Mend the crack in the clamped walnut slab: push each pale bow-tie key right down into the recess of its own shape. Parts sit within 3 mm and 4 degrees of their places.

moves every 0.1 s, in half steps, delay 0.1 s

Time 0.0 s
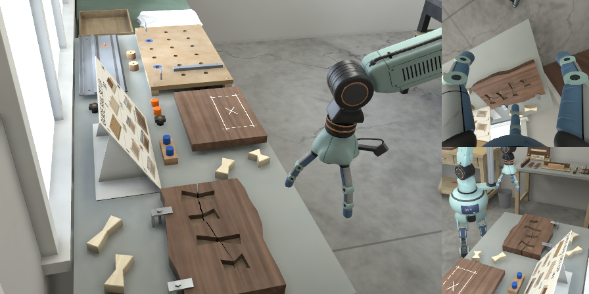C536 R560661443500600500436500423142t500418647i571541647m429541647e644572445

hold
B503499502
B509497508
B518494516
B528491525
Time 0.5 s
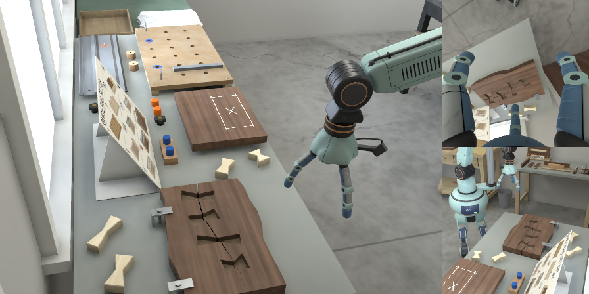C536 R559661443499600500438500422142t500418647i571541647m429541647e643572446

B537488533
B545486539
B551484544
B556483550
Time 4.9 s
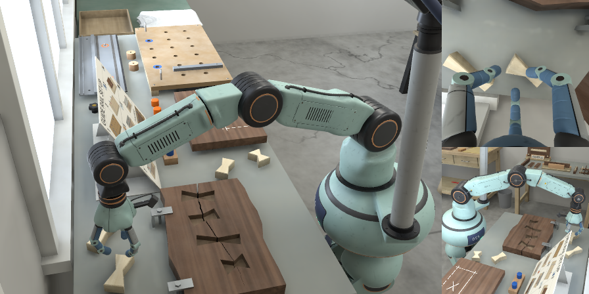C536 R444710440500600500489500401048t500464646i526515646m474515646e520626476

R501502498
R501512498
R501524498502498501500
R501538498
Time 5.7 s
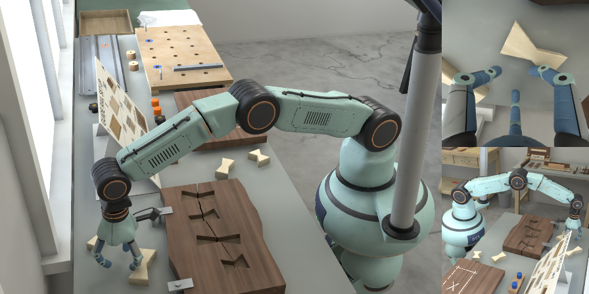C536 R444721440500600500491500400053t500465646i530517647m470517647e519630475

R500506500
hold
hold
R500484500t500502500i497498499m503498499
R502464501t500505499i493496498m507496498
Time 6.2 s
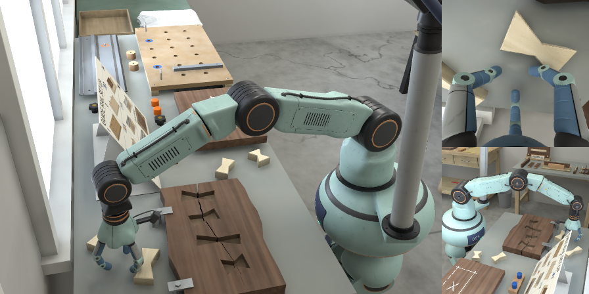C536 R444722440500600500491500400053t500465646i530517647m470517647e519631475

R510442503500498500500t500501500i497499500m503499500
R523432509500496500500i502501501m498501501
R550454519500496500500t500498501
R570486526500496500500
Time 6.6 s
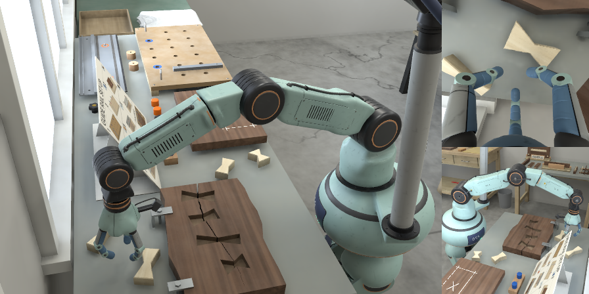C536 R447711440500600500492500400047t500467646i527516646m473516646e522622476

R564502524501496498500
R544504517
R519504509
hold
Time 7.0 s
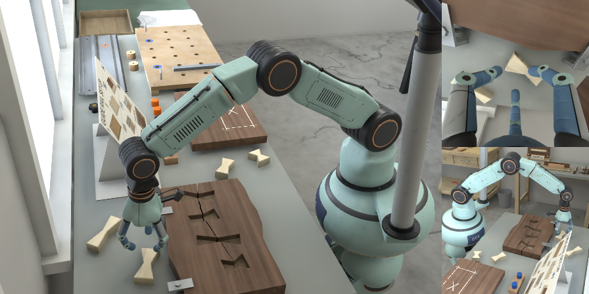C536 R459710445500600500495500400051t500466647i529517647m471517647e529608480

R500500500
hold
hold
hold
R500512500
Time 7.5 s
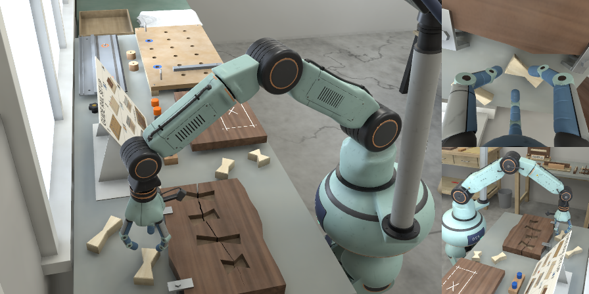C536 R460710446500600500495500400052t500466647i529517647m471517647e529608480

R500526500
R500542500497500500500
R500550500
R499544502
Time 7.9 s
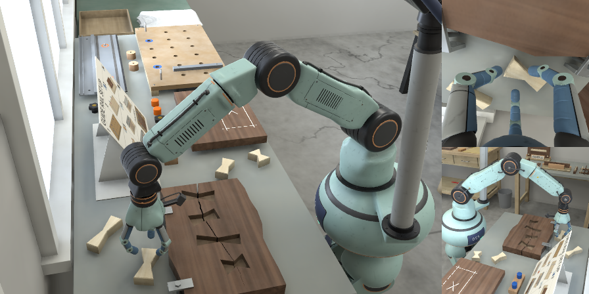C536 R460715445500600500495500400052t500466647i529517647m471517647e528610480

R500532500
R500518500
hold
hold
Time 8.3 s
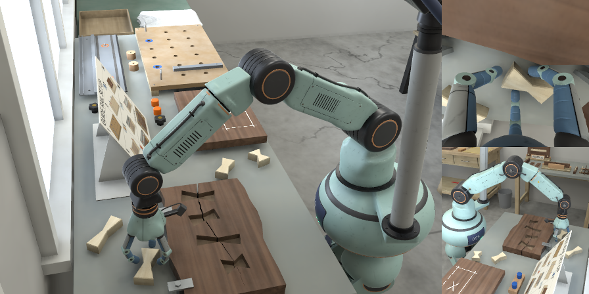C536 R460723446500600499495499400052t500466647i529517647m471517647e526613479

Rt500505500i495497500m505497500
hold
Rt500505500
Rt500505500i495497500m505497500
Rt500505500i495497500m505497500
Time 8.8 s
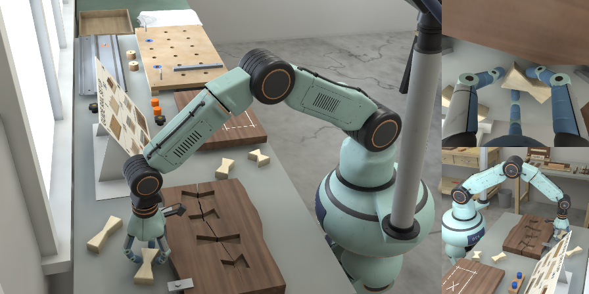C536 R460723446500600499495499400042t500471647i525514647m475514647e526613479

Rt500505500i495497500m505497500
Rt500505500i495497500m505497500
Rt500505500i499500500m501500500
Rt500505498i492496497m508496497
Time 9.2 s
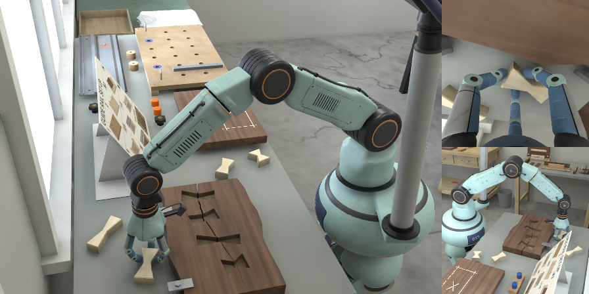C536 R460723446500600499495499400032t500477647i522512648m478512648e526613479

Rt500514494i481489490m519489490
Rt500521489i471483482m529483482
Rt500522488i470483480m530483480
hold
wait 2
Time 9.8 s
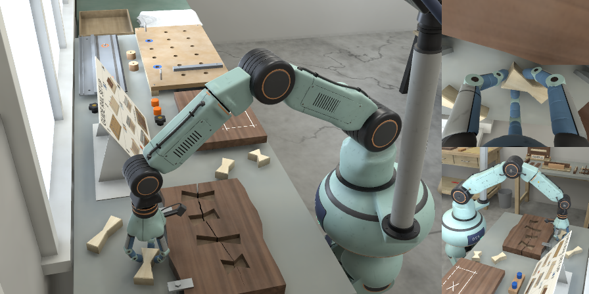C536 R460723446500600499495499400029t500479646i520511646m480511646e526613479

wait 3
R500496500
R500482500
R500462500
R503434502500506500500
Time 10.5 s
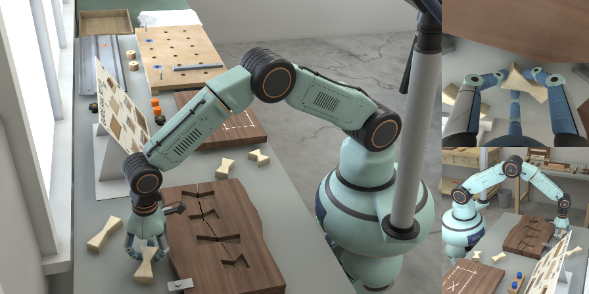C536 R460720446500600499495499400029t500479646i520511646m480511646e526612479

R506414509500516500500
R519420529500528500500
R531440550501540498500
R539470563501548498500
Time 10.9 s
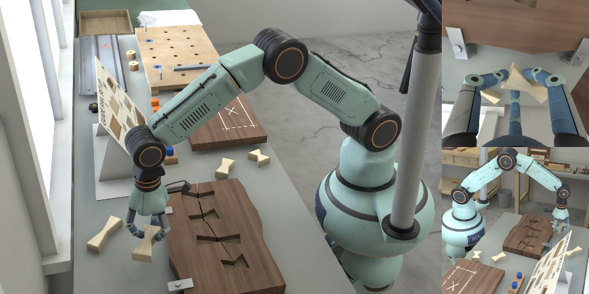C536 R463704450499600499479499402029t500479646i520511646m480511646e532603483

R544492569500552500500i470485481m530485481
R545502570500554500500
R544504569501556498500
R542504568501556498500
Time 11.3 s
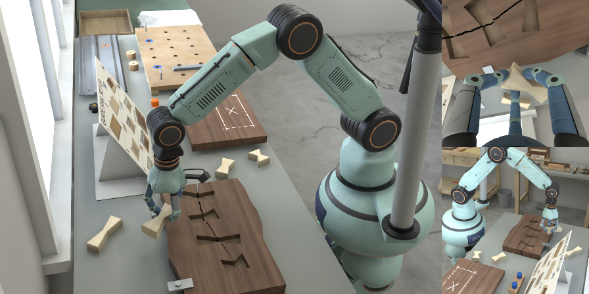C536 R472702465499600499443499418029t500479646i520511646m480511646e540592491

R541504569500556500500
R544504569500556500500
R544504569501556498500
R544504569501554498500
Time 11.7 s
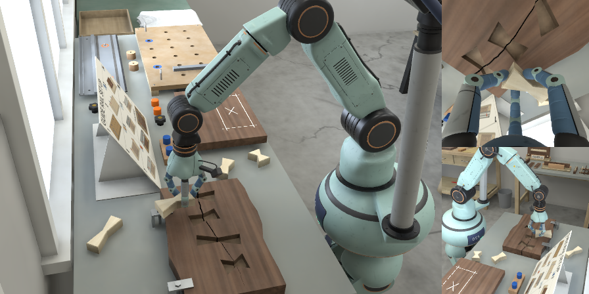C536 R482703480499600499414499450029t500479646i520512646m480511646e546585498

R546506573500552500500
R548506574500546500500
R545504570501540498500
R534502555501530498500
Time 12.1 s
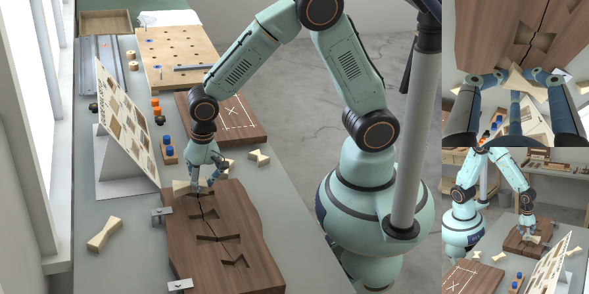C536 R492704496499600499401499485029t500479646i520512646m480511646e552580504

R523502536500516500500
R511500518502508501500
R504500505503502500500
R500500500
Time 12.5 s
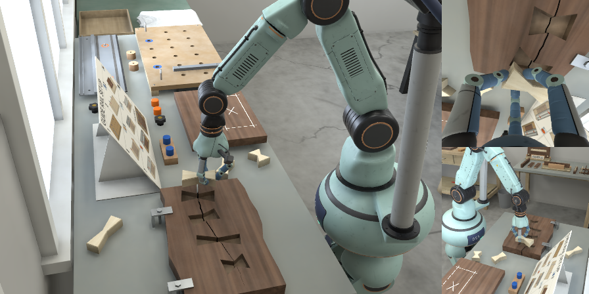C536 R496704503499600500400499497029t500479646i520512646m480511646e556578508

hold
R498502499
R498510486499500502500
R499520474498498503500
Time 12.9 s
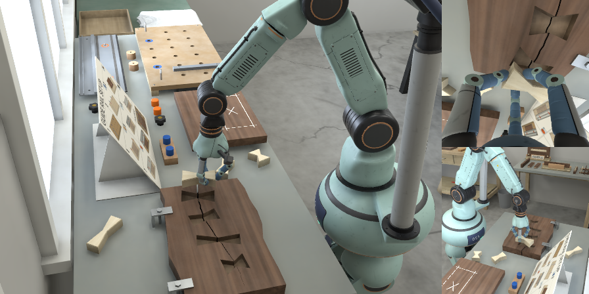C536 R496705502499600500400499496029t500479646i520512646m480511646e556578507

R499530474
R500534483499500504500
R500526493t500520490m531486481
R500514497
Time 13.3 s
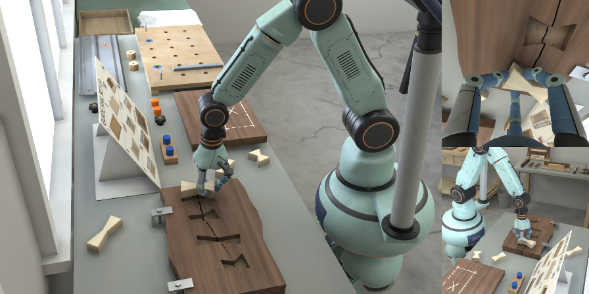C536 R496711498497600499400497496029t500479646i520512646m480511646e552581506

R500508500
R500510500500500497500
R500510500
R498508499501500496500i469486481
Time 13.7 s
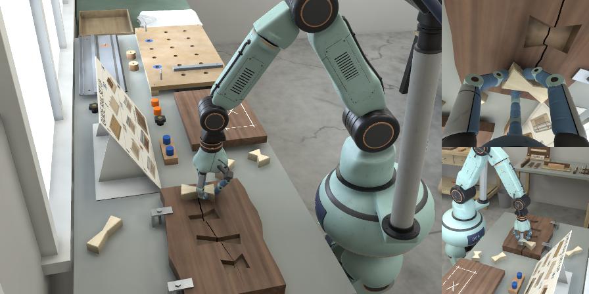C536 R496714497498600499400498496029t500479646i520511646m480512646e550582505

R497510500500500493500
R497514500
R500510500500500497500
R500508500
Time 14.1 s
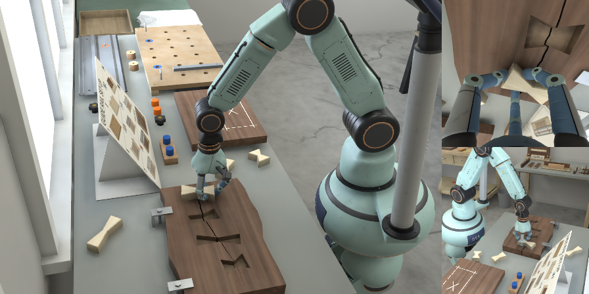C536 R496715497501600499400501496029t500479646i520511646m480511646e548583505

R500508500501500498500
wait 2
R500504500t500516493i477490488m524489487
R500500500t500505498i491496497m509496497
R500498500t500499500i501500500m499500500
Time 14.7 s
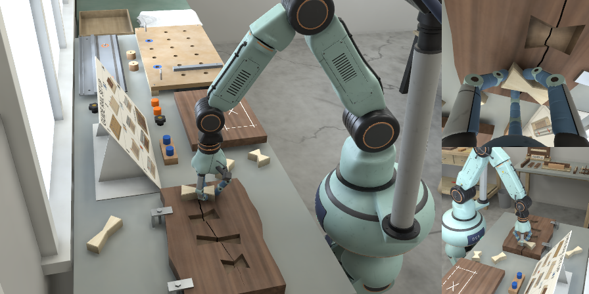C536 R496714498501600499400501496029t500478646i520511646m480511647e548583505

R500496500501500498500t500497500i502501500m498501500
R500486500t500496500i503502500m497502500
R500474500
R500470500i501501500
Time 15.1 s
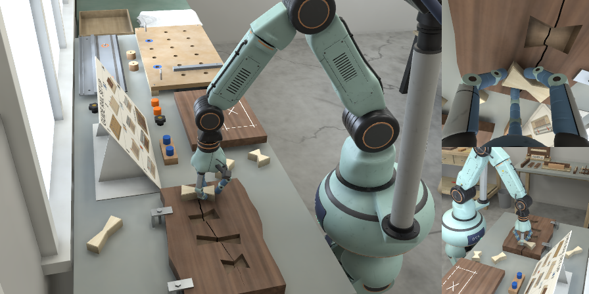C536 R495712498502600499400502496036t500474646i523513646m477513647e549583505

R500474500
R500484500t500499500i501501500
hold
Rt500499500
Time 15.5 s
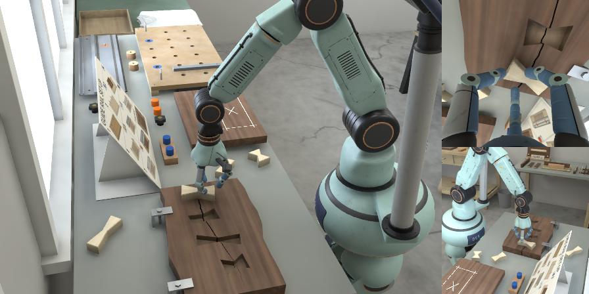C536 R496708498502600500400502496039t500473646i524514646m476513647e552580506

hold
Rt500505500i496498500m506497499
R496500499t500505500
R491500499
R486500499t500505500i496498500m504498500
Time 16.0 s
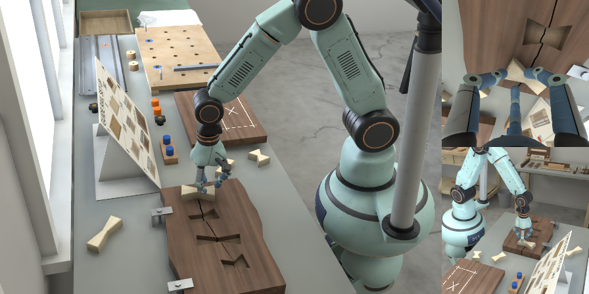C536 R495708497502600500400502496031t500477646i521512646m480511646e552581506

R478500499i496498500m504498500
R476500500500500503500t500505500m504498500
R474502498t500505500i496498500m504498500
R480500498t500505500i496498500m504498500
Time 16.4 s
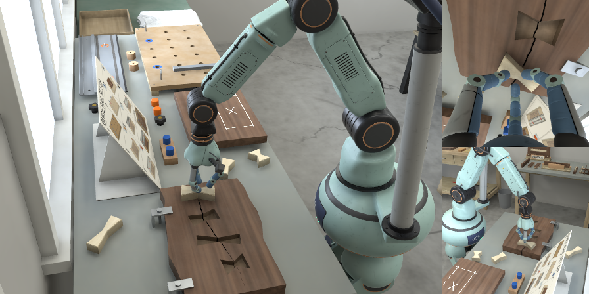C536 R490708497501600500400501496022t500482646i518510646m484509646e550582505

R484500498t500505500i496498500m504498500
R493502500t500505500i496498500m504498500
R497506500t500505500i496497500m504498500
R500508500t500505500i496497500m504497500
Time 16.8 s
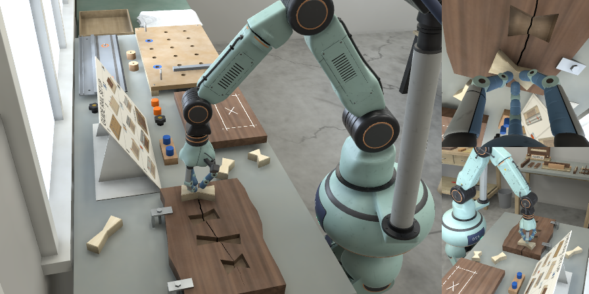C536 R487708497501600500400500496011t500488646i513508646m488507647e548583505

R500508500t500505500i496497500m504497500
R500510500t500505500i496498500m504497500
R500512500t500505500i496498500m505498500
R500514500i496498500m505498500
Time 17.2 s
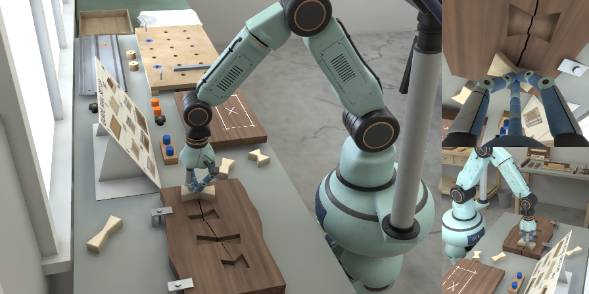C536 R487710497500600500400500496001t500493647i509505646m492504647e547584505

R500520500i496498500
R500524500t500502499m502498499
R500526500t500513493i485491490m516490489
R502526501t500524484i472484477m529483476
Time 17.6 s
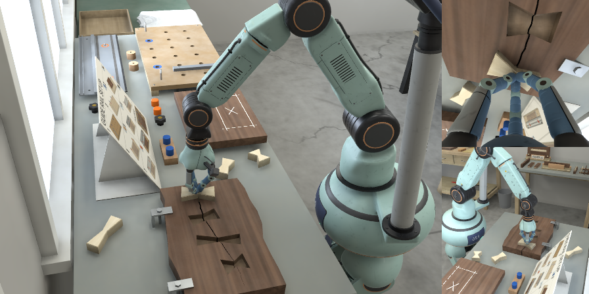C536 R487711497500600500400500496000t500494647i508504647m494504647e546585505

R502528501t500532476i465479464m537478463
R500528500i466480465
R501528498t500530477
Rm535478465
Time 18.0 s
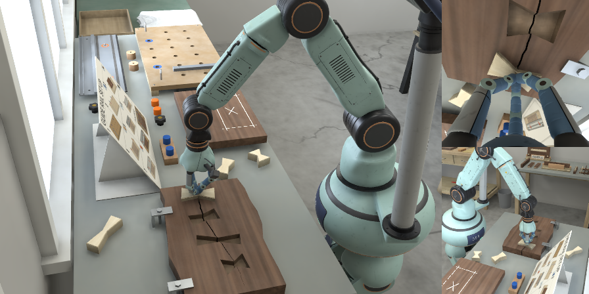C536 R487712497500600500400500496000t500496646i505504646m495504646e545585505

hold
hold
R501510498t500525482i470482472m531481471
R500490500500496500500t500505493i489493488m511492488
R506458509500484500500t500481500i514507499m486507499
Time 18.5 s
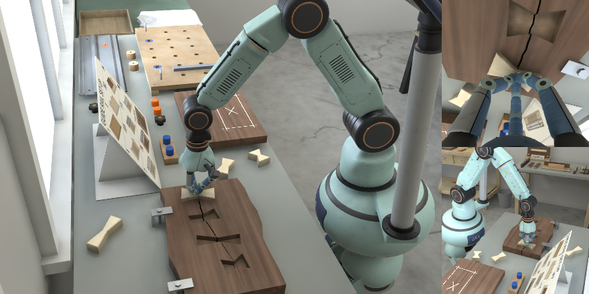C536 R487712497500600500400500495000t500496646i506504646m495504646e545585505

R514432525500470500500t500476501i523513501m476513501
R526448549500458500500t500479502
R535476567500450500500t500484501
R535492570500446500500
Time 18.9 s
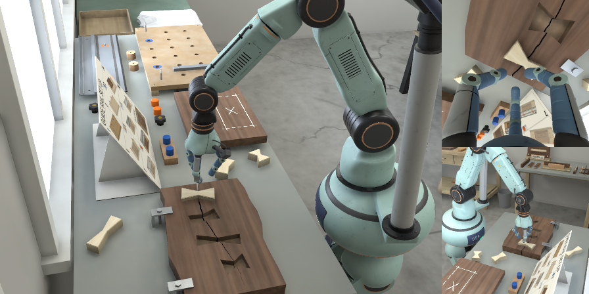C536 R491702505499600500404499471040t500473646i525515646m475515647e554580507

R537498571501442498500
R535500570501442498500
R535502570501442498500
R535506570500442500500
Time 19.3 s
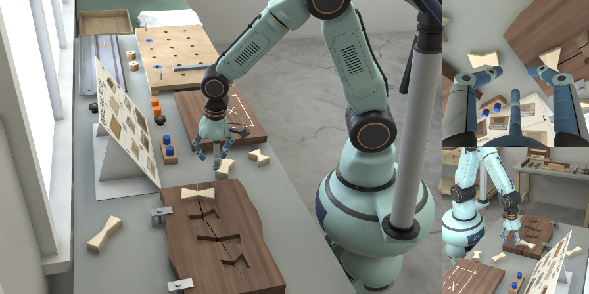C536 R499701520500600500425499433050t500466646i528517646m471517647e559577512

R537512571500444500500
R537524569501448498500
R532532565501454498500
R524534549501468498500
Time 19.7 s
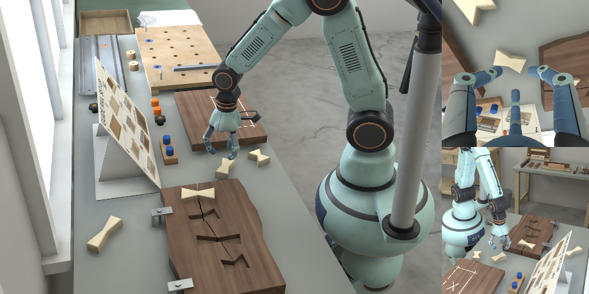C536 R507705536500600499458499409050t500466646i528517646m471517647e561576517

R515528531502480501500
R508518513
hold
R500500500
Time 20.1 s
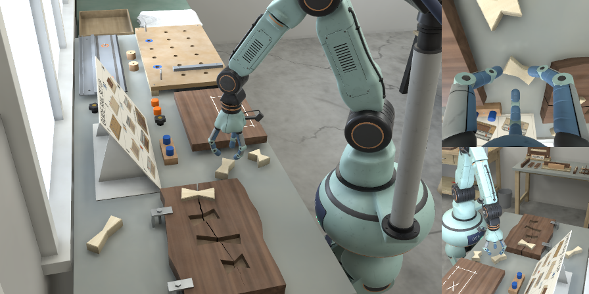C536 R510710541500600500469500405050t500466646i528517646m471517647e559578521

hold
R500502500
R498512503
R496524505501498498500
R495540506
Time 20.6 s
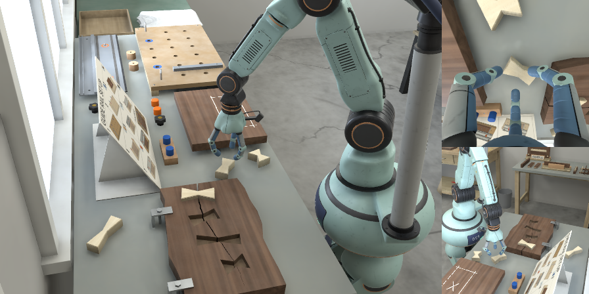C536 R510711542500600500469500405050t500466646i528517646m471517647e558578521

R495550506500498500500
R496546505
R499532502
R500516500
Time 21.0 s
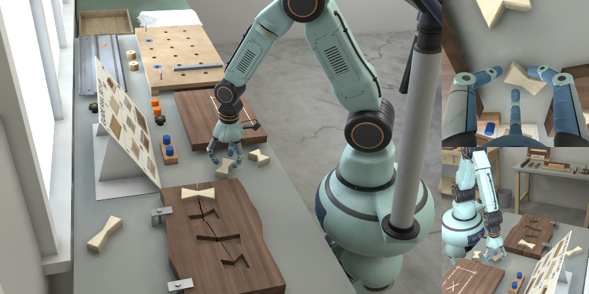C536 R509720543500600500471500404050t500466646i528517646m471517647e550583524

hold
hold
Rt500504500i496498500m505497500
hold
Rt500504500i496498500
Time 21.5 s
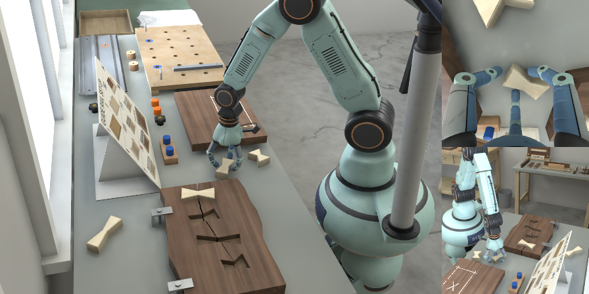C536 R509722543500600500471500404049t500467646i528516646m472517647e549584525

Rt500504500i496497500m505497500
Rt500504500i496497500m505497500
Rt500504500i496497500m505497500
Rt500504500i496498500m505497499
